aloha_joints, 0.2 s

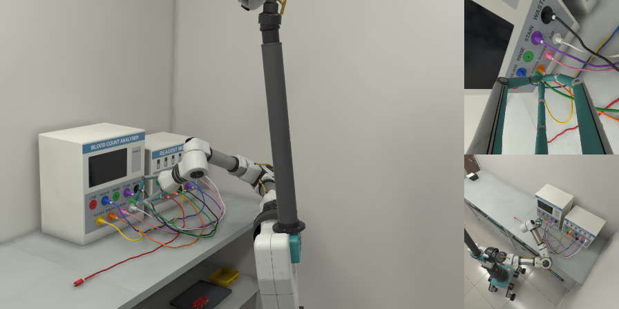R joints 106 82 -67 127 -119 85 61, 596 -380 1057, 78 -23 -58, -54 23 -81, 4, tips 0 -7 198, 8 4 199, -8 4 199. Torso joints 221. Base. Camera -2 1280 1660, 15 -96 -23, -98 -17 6
[1.858, 1.425, -1.175, 2.215, -2.073, 1.481, 1.071, 0.02, 0.000, -0.007, 0.198, 0.008, 0.004, 0.199, -0.008, 0.004, 0.199, 0.221, 0.000, 0.000, 0.000]

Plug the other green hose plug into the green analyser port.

[1.841, 1.384, -1.215, 2.132, -2.141, 1.466, 1.080, 0.00, 0.000, 0.001, 0.195, -0.006, -0.004, 0.193, 0.005, -0.003, 0.193, 0.224, 0.000, 0.000, 0.000]
